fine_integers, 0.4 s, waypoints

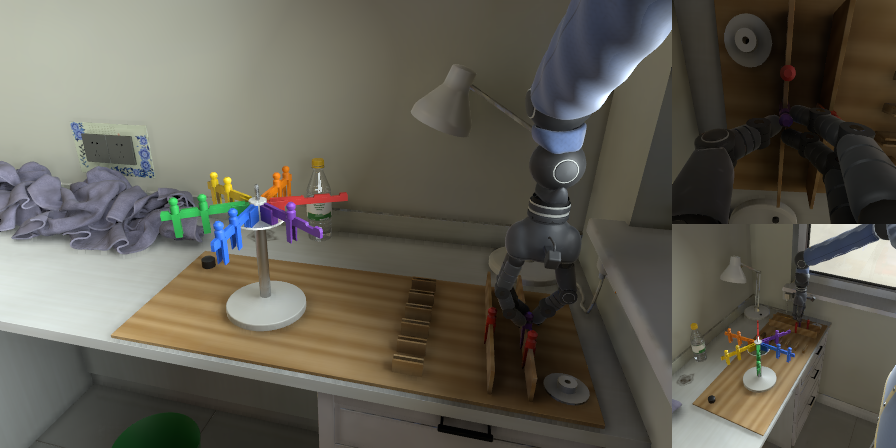R 683 -757 81, 0 0 -100, 1 100 0, 3, tips 0 -14 176, 15 16 178, -15 8 176. Base. Camera -56 -615 558, 88 24 -41, 25 -97 -1
68268,-75733,8072,-159,-31407,14,264,0,-1361,17628,1517,1551,17796,-1517,755,17600,0,0,0

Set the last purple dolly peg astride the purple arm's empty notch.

68152,-74847,14575,-154,-31412,15,0,0,-521,17257,1517,651,17495,-1517,541,17500,-6,-4,-9
